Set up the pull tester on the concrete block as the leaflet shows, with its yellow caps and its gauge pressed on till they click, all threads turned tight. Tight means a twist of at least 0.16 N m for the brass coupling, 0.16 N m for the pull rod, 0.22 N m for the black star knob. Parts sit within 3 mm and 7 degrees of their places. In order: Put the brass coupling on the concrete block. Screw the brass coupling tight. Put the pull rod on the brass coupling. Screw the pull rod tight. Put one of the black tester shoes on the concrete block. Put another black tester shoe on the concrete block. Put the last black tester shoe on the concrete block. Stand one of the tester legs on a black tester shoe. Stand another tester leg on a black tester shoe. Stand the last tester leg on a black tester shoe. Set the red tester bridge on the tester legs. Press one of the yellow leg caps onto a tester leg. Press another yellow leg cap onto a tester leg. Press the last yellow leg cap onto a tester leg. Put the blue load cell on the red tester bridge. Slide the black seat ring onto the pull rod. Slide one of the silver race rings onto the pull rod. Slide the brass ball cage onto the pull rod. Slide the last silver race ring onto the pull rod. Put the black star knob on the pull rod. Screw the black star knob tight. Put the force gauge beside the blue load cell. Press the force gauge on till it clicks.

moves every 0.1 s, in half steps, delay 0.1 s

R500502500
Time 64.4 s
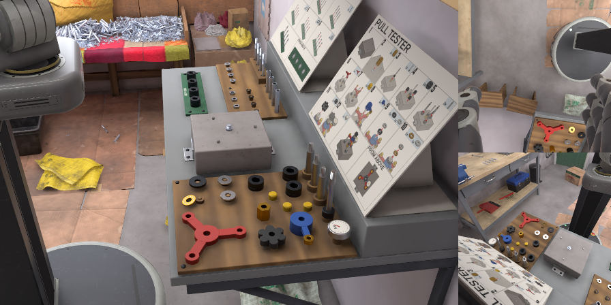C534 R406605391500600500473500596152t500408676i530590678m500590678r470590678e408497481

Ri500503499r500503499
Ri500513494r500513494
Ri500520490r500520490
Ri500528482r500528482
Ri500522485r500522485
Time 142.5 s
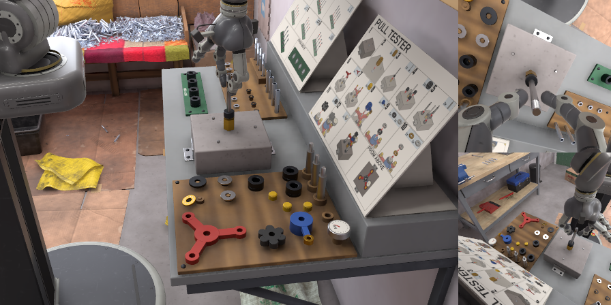C534 R500633525493600506445491583018t500478676i530625657m500519678r470624657e431501503

R499500498500398500500
R499502498500416500500
R499502498500438500500t500504500m500497500
R498500496500468500500t500505500m500496500
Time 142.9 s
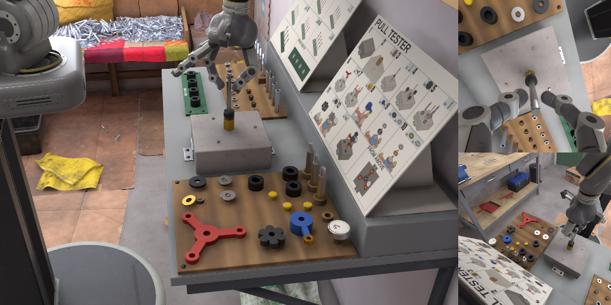C534 R501633525491600499403491522018t500478676i530625657m500519678r470624657e433502501

hold
Rt500505500m500496500
Rt500499500m500496500
Rt500499500m500496500
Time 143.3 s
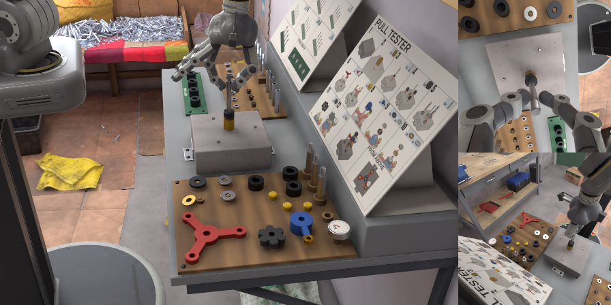C534 R501633525491600498401491507010t500482676i530625657m500516678r470624657e433502501

Rt500502500m500499500
R499502498500504500500t500507498i500497502m500495498r500497503
R499502498500526500500t500509497i500493506m500492496r500493506
R498502496500552500500t500506498i500493506m500494497r500493506
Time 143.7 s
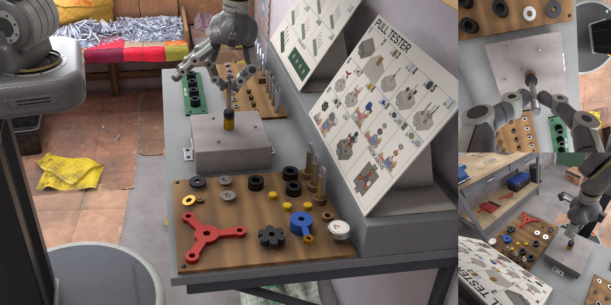C534 R501633525491600498401491512008t500483676i530623658m500514678r470623658e433502501

R498502496500578500500t500507498i500492506m500492497r500492506
R498502496500596500500t500508497i500492506m500490496r500492506
R498500496500604500500t500508497i500492506m500488495r500492506
R498500496500606500500t500509496i500492505m500486494r500492505
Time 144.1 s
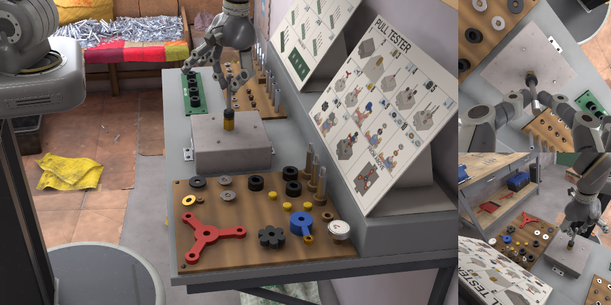C534 R500633524491600503428491569006t500484676i530614666m500514678r470614665e432501502

R499502498502604499500t500510496i500492505m500484494r500492505
R498500496502602499500t500511496i500492505m500483493r500492505
R498500496500598500500i500492505r500492505
R500502496500596500500i500492504r500492504
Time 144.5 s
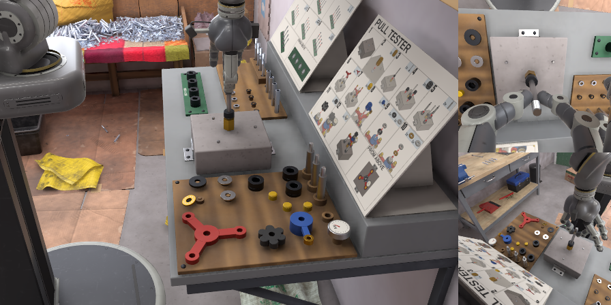C534 R500633525497600509501491600006t500485676i530605672m500514678r470605672e429500505

R500500496500594500500i500494503r500494503
R500500496500594500500
R500500496499592498500i500496502r500496502
R500500496499588498500
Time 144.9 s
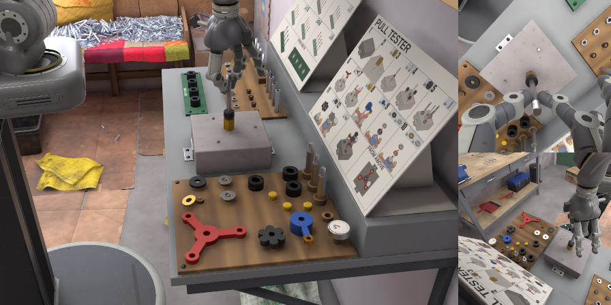C534 R500633525503600509568491573006t500485676i530598675m500514678r470598675e425498508

R499502494500584500500
R499500494500584500500
R499500494500584500500
R499502494500584500500
